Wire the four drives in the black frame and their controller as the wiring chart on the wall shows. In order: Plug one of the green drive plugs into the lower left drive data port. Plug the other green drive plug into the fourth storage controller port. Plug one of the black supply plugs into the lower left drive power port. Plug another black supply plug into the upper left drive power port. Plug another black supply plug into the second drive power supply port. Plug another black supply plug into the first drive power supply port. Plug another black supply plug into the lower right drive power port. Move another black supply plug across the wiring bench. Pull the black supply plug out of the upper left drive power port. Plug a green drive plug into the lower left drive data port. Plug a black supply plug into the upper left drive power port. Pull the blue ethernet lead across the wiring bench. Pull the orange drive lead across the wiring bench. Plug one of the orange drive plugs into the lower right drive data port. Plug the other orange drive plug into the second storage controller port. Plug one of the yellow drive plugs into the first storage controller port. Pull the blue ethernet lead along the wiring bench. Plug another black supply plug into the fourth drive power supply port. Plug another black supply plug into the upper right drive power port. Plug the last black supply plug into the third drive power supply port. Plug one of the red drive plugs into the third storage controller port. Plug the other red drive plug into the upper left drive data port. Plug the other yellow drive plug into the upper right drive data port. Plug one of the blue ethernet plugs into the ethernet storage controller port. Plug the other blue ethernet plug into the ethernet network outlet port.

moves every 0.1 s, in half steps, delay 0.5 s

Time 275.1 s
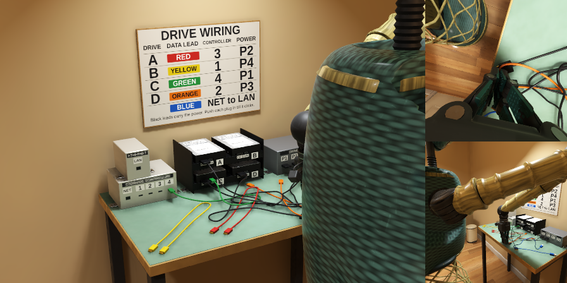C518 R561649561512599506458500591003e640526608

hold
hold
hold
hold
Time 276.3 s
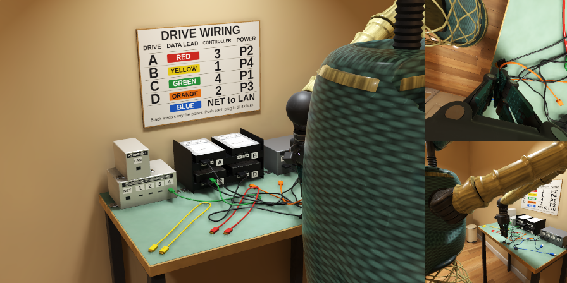C518 R557635561513599506459500591003e642517604

R448420473500520500500e469452475
R451422473498520499500e468454472
R458434477498518499500e475462476
R466450483499514502500e480472482
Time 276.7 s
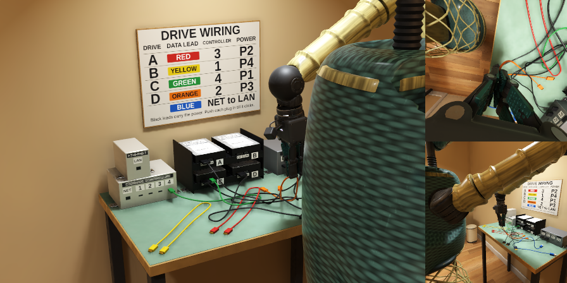C518 R546617557514599505469500595003e636507600

R475464486500512500500e484480487
R482474491500508500500e489486491
R492488495e496494495
Re501498498
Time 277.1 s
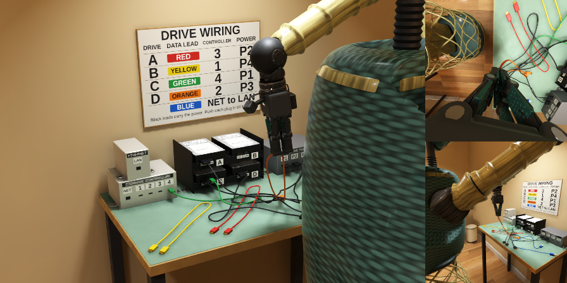C518 R535600551514599503483500599003e629496594

R500500500
hold
hold
hold
